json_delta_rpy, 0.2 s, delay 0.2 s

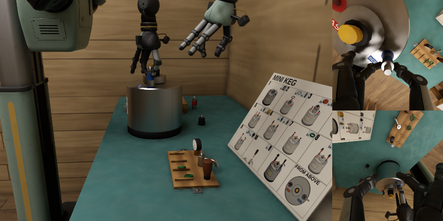R 549 -233 340, -17 27 -95, -85 -53 0, 39, tips 0 -29 145, 23 102 129, 0 27 147, -23 100 131. L 365 -55 255, 1 0 -100, 57 -82 1, 19, tips 0 20 145, 23 -79 145, 0 -17 146, -23 -85 142. Base. Camera 355 -1030 388, 7 96 -28, 100 -7 0

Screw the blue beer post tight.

{"right": {"grip": 0.30}, "left": {"grip": 0.16, "thumb": {"thumb_x": 0.0, "thumb_y": 7.1, "thumb_z": 2.0}, "index": {"index_x": 0.0, "index_y": -1.6, "index_z": 0.1}, "middle": {"middle_x": 0.0, "middle_y": -11.1, "middle_z": 3.1}}}
